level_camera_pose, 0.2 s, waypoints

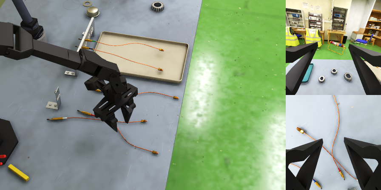R -43 1131 919, 10 99 -11, -66 -1 -75, 45. L 16 899 1704, 96 0 -28, -28 -4 -96, 66. Camera 1169, 2 74 68, 100 -2 0
R489783480510599489434499425045 L504725676596500472472496404066

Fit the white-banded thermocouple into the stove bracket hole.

R484777483503600495443498418045 L504725676596500472472495404066
